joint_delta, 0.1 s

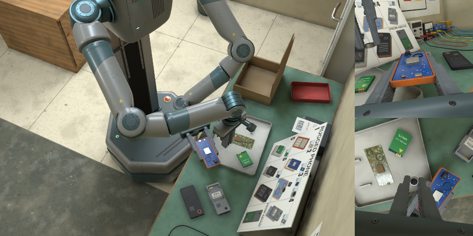R joints 69 20 -75 87 -109 96 -118, 637 -70 125, -2 1 -100, 1 -100 -1, 16. L joints 52 5 -116 90 -42 -82 113, 605 -138 63, 94 -34 -6, -34 -94 0, 57. Torso joints 793. Camera 1106 -685 1428, -44 35 -83, 67 74 -4

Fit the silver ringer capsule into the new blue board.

R498570530550523527589495 L500500500499500500500490
